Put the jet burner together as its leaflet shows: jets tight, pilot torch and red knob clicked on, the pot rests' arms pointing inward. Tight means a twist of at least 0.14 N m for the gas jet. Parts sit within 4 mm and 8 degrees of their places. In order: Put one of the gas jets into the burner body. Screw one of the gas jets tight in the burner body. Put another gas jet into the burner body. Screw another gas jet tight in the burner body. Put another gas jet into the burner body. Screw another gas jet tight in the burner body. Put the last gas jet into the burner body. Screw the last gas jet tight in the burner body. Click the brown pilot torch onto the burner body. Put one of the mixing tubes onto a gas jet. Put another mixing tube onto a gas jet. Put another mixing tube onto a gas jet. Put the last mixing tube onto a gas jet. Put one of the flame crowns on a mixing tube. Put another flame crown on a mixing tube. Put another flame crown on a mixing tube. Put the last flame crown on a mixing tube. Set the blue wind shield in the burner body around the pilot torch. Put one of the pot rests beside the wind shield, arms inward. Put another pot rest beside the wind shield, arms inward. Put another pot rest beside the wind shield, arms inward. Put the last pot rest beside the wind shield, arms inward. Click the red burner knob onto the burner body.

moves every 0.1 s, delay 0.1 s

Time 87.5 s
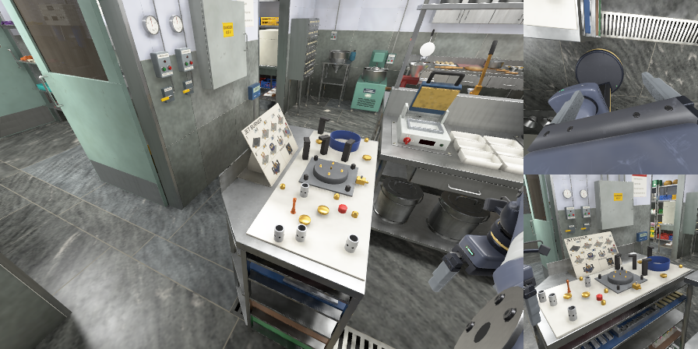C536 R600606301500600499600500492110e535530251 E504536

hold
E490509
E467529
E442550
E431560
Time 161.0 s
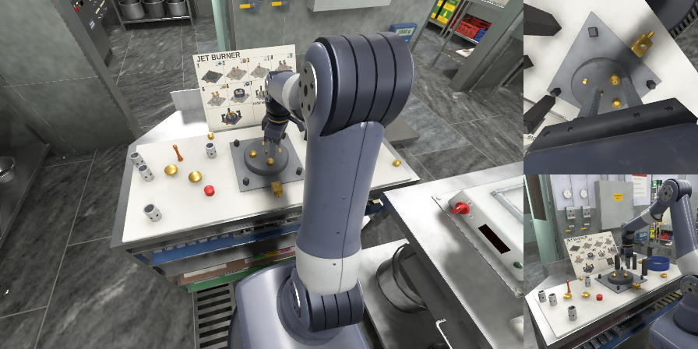C552 R516630379499600500467500406042e525532306 E486552

R547478503500485500500
R550486503500483500500
R550493503500482499500
R547497503500482499500
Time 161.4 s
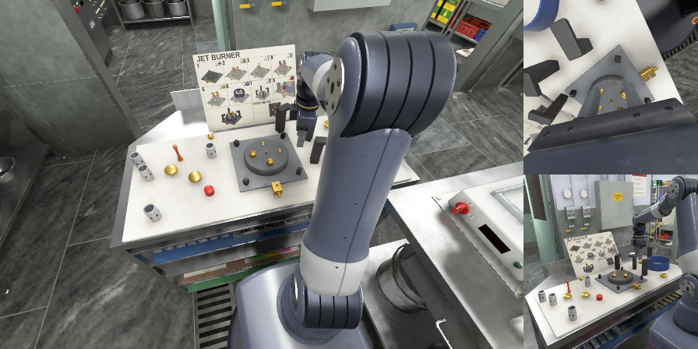C552 R536621380499600500490499401042e532530302 E486552

R546499503500482499500
R545499503500482499500
R544499503501482500500
R544500503501482500500
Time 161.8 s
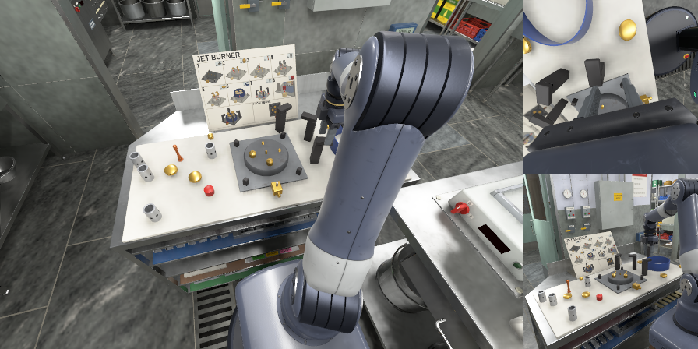C552 R556621381500600499517499402042e538531305 E486552

R543500502500482499500
R542500502500482499500
R541500502500482499500
R542500503500482499500
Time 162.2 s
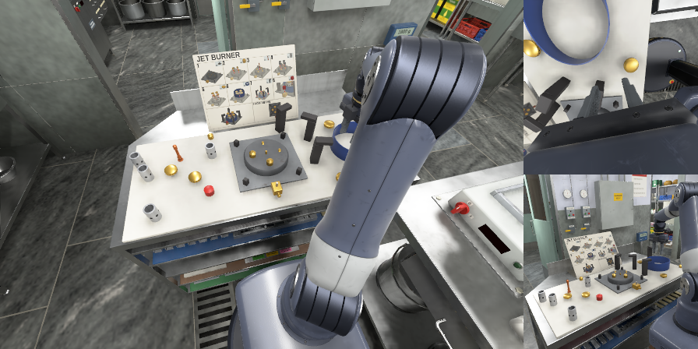C552 R575621382499600499543500410042e545534308 E486552

R543501503501482500500
R544503502501482500500
R544504502500482499500
R545506503500482499500
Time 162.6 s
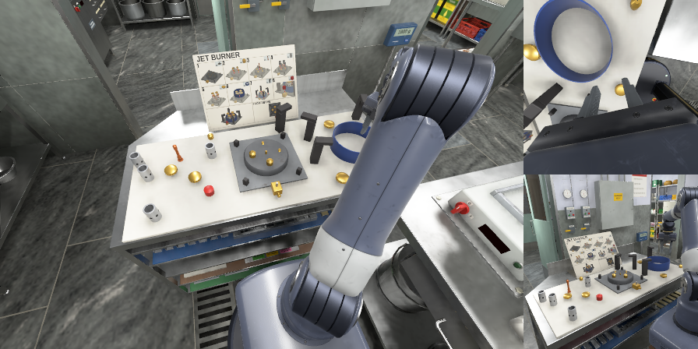C552 R594622383499600500566500425042e554538312 E486552

R545508503500482499500
R547512503500482499500
R547517503501483500500
R545524502501484500500
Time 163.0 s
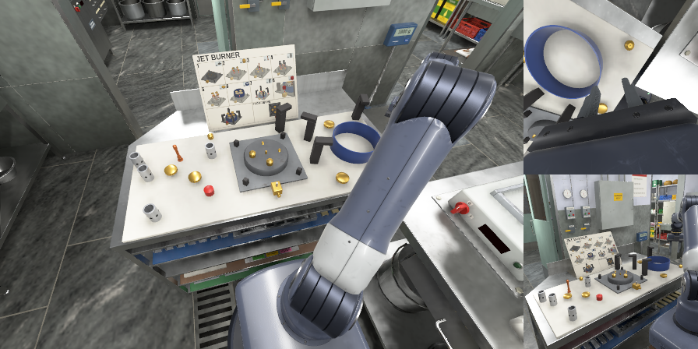C552 R614626384500600499584500446042e564546318 E486552

R541531502500486499500
R531536502500490499500
R519537501
R510531500
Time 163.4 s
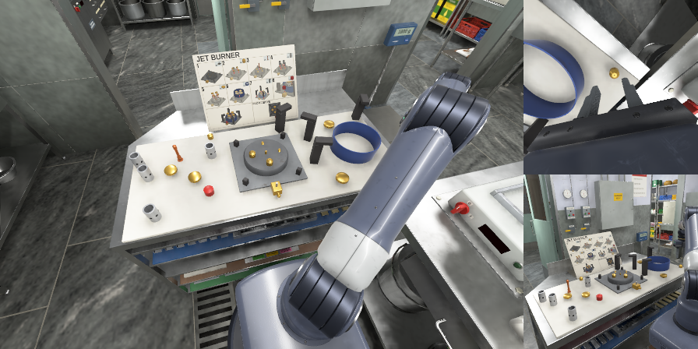C552 R630641385499600499593500462042e576558324 E486552

R503520499
R500510499
hold
hold
